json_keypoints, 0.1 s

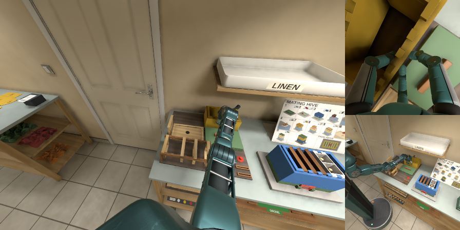R 720 339 948, 38 10 -92, -63 -71 -33, 30, tips 0 -22 155, 21 12 154, -21 12 154. Base. Head 55 42. Camera 78 69 1543, 43 61 -67, 82 -57 0
{"arm": {"points": [674.4, 327.2, 1058.6, 735.2, 356.2, 956.3, 704.0, 321.0, 939.8], "thumb": [0.0, -22.1, 155.4], "index": [20.6, 11.9, 154.2], "middle": [-20.7, 11.9, 154.2]}, "base": [0.0, 0.0, 0.000], "head": [0.959, 0.732]}

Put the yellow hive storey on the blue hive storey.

{"arm": {"points": [674.4, 326.8, 1057.9, 730.7, 351.1, 953.3, 708.7, 326.3, 941.6], "thumb": [0.0, -1.8, 146.1], "index": [9.2, 5.4, 149.6], "middle": [-10.6, 5.7, 150.0]}}
